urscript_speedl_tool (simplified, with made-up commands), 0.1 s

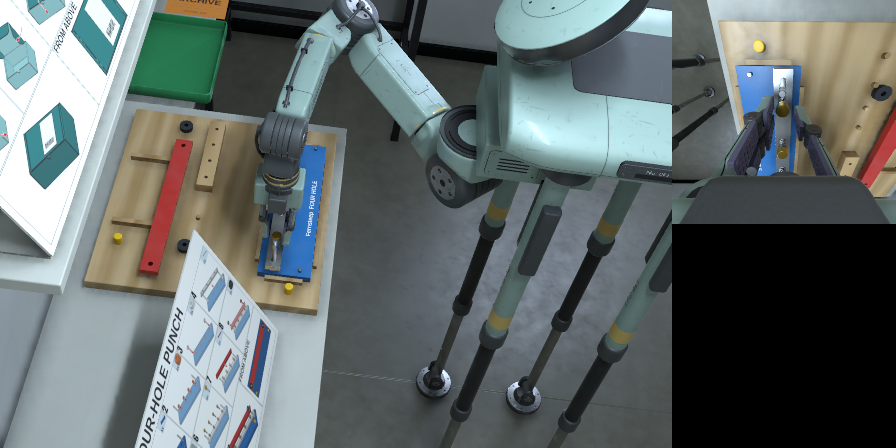R 27 1386 1114, 0 100 0, -100 0 8, 26. Base. Camera 2311, 8 77 63, 100 -10 0

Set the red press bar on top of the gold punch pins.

speedl(in_tool([-0.062, 0.185, -0.037, 0.00, 0.00, 0.00]), a=5)
rq_move(156)
set_base([0.000, 0.000, 0.00])
